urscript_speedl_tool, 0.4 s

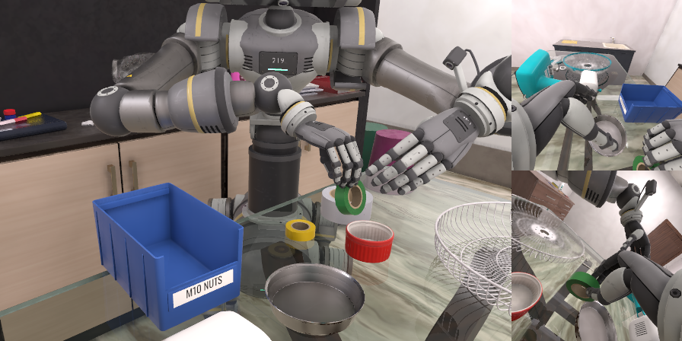R 157 258 677, 29 93 -24, 67 -37 -64, 14, tips 13 27 104, 17 53 105, 3 53 105, -10 47 101, -23 50 92. L 183 185 554, -59 71 39, 55 0 84, 81, tips 12 9 104, 18 -88 105, 3 -88 105, -11 -88 102, -23 -86 87. Camera 432, 1 34 94, 100 -3 0

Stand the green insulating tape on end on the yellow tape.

speedl(in_tool([-0.141, 0.018, -0.066, -0.64, 0.11, -0.26]), a=5) # right
rq_move(253) # right
set_thumb([0.000, 0.000, 0.000]) # right
set_index([0.000, 0.000, 0.000]) # right
set_middle([0.000, 0.000, 0.000]) # right
set_ring([0.000, 0.000, 0.000]) # right
set_little([0.000, 0.000, 0.000]) # right
speedl(in_tool([0.069, 0.012, 0.091, 0.00, 0.00, 0.00]), a=5) # left
rq_move(0) # left
set_thumb([0.000, 0.000, 0.000]) # left
set_index([0.000, 0.000, 0.000]) # left
set_middle([0.000, 0.000, 0.000]) # left
set_ring([0.000, 0.000, 0.000]) # left
set_little([0.000, 0.000, 0.000]) # left
